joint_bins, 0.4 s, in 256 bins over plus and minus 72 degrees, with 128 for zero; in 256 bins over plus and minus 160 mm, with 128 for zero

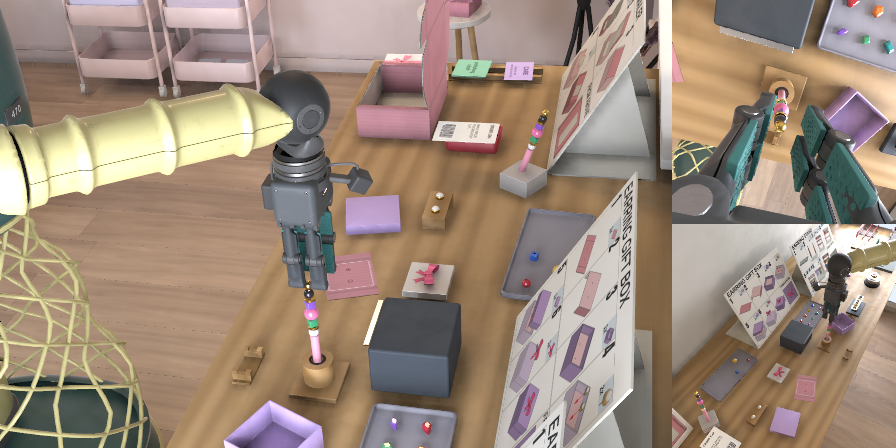R joints 111 53 68 99 102 84 47, 767 -324 201, 0 0 -100, -8 -100 0, 26. Torso joints 604. Camera 1056 -1342 945, -20 82 -54, 98 19 -8

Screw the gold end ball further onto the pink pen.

127 128 127 128 127 126 128 59 128
